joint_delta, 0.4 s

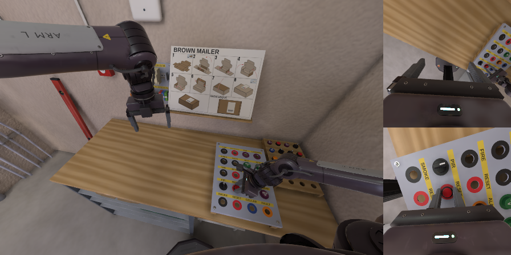R joints 60 86 -99 121 -39 -10 -124, 344 -285 80, 18 29 -94, 85 -53 0, 27. L joints 132 13 -120 86 -76 41 157, 513 65 401, 0 0 -100, 0 -100 0, 110. Torso joints 868. Base. Camera 137 -18 734, 71 -13 -69, -18 -98 0

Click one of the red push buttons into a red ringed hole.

R499501500501500500500513 L499501500501501499500500 B500500500
